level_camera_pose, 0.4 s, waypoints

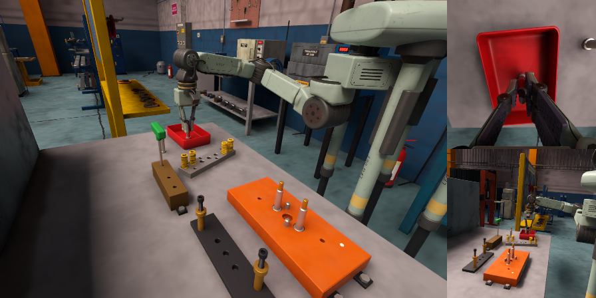R -128 311 799, -1 100 0, -87 -1 -49, 12. Base. Camera 364, 1 45 89, 100 -3 0
R468578450499600500413499451012 B500500500

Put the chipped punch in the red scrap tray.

R468578450500600500413500451000
